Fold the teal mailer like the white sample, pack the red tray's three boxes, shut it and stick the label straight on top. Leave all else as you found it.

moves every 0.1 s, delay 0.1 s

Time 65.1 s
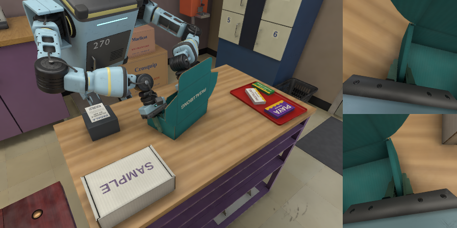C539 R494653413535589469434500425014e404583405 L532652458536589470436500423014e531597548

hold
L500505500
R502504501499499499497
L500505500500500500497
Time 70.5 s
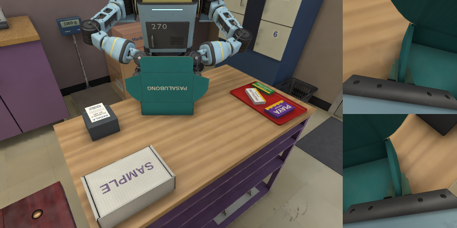C539 R469653460499589454400500502009e403584518 L528652459500588453400500500009e593597524

B495524477
B495521479
B496518482
B496516484
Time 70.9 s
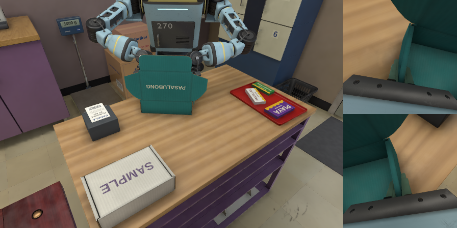C539 R469653464496589454400500509009e407584527 L528652459497588453400500507009e597597520

B497514486
B497512488
B498509491
B499507494
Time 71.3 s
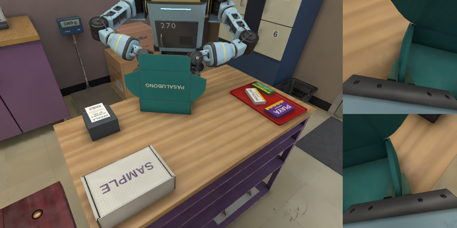C539 R469653467494589454401500513009e409584532 L528652460495588453401500511009e599597517

B499504496
hold
hold
hold
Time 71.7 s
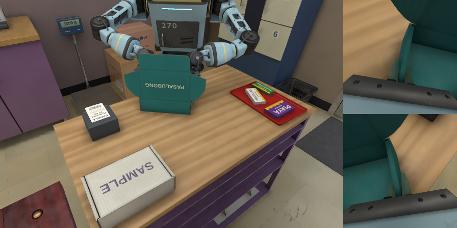C539 R469653467493589454401500514009e410584534 L528652460495588453401500512009e600597516

R500500500500500500500 L500500500500500500500
hold
hold
hold
R500500500500500500526 L500500500500500500526
